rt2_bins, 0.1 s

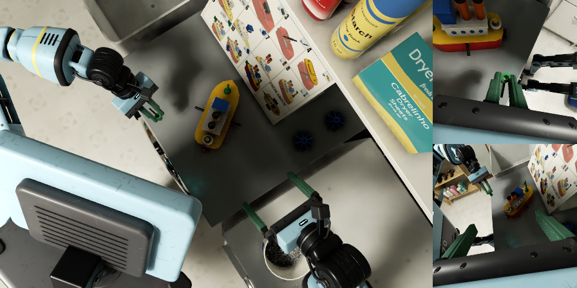R 458 -144 317, 5 80 -60, 97 -18 -16, 110. L 391 200 110, 4 -59 -81, -100 -8 1, 15. Base. Camera 405 -33 1069, 5 6 -100, 73 -69 0

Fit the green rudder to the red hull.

0 128 128 128 128 128 128 0 129 123 137 128 128 147 239 128 128 128
